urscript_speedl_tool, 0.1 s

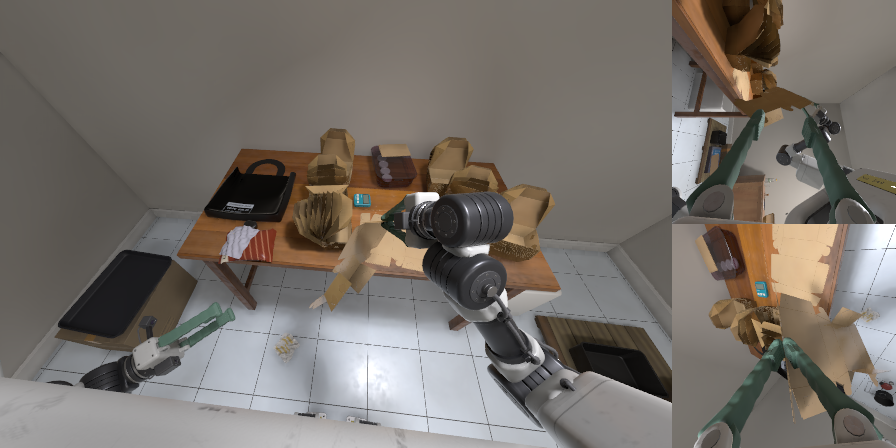R 129 432 350, -22 77 61, 2 62 -78, 0. L -275 560 168, 82 -9 57, 0 -99 -15, 60. Head 6 52. Camera 767, 0 78 62, 100 0 0

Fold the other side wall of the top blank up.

speedl(in_tool([0.105, -0.051, 0.016, -0.02, 0.16, -0.90]), a=5) # right
rq_move(255) # right
speedl(in_tool([0.000, 0.000, 0.000, 0.00, 0.00, 0.00]), a=5) # left
rq_move(131) # left
set_head([0.00, 0.00])
